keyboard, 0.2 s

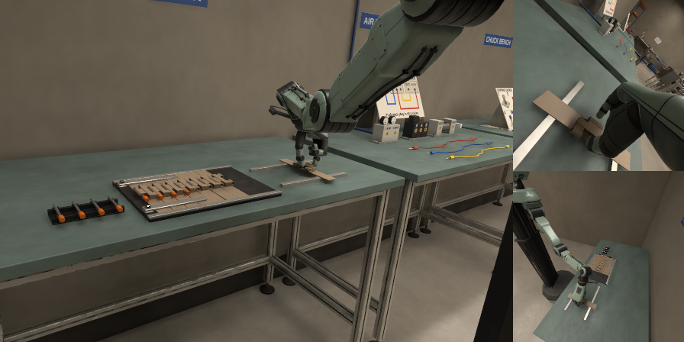R 209 365 1324, 2 100 -9, 81 4 58, 26, tips 20 25 148, 20 87 150, 8 52 90, -13 49 80. Camera 403, 2 30 95, 100 -7 0

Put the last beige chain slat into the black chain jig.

> f3
